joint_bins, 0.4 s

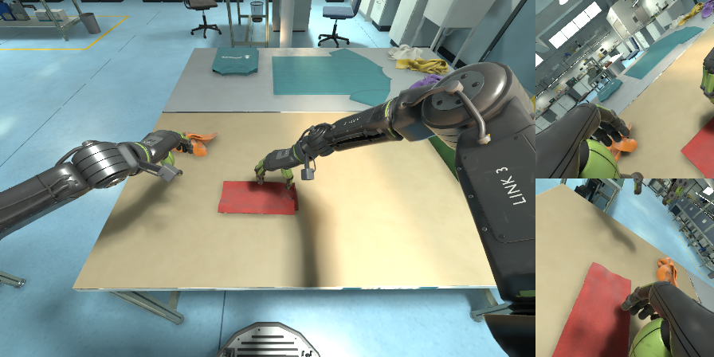R joints 101 10 -146 72 13 24 88, 544 -18 890, 1 6 -100, 25 97 6, 69, tips 15 5 124, 21 89 126, 4 89 125, -13 90 122, -28 90 109. L joints 49 64 -56 122 33 -52 50, 517 225 1017, 33 -8 -94, -91 24 -34, 50, tips 15 -15 125, 21 -79 125, 4 -80 126, -13 -80 121, -27 -82 109. Torso joints 478. Base. Head 0 50. Camera 101 2 1442, 64 0 -77, 0 -100 0

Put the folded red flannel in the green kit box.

92 99 146 63 74 172 145 185 128 128 128 128 128 128 128 128 128 128 128 128 128 128 128 129 128 128 128 130 127 127 132 128 128 128 128 128 128 128 128 128 128 128 128 128 128 128 129 128 128 128 128 128
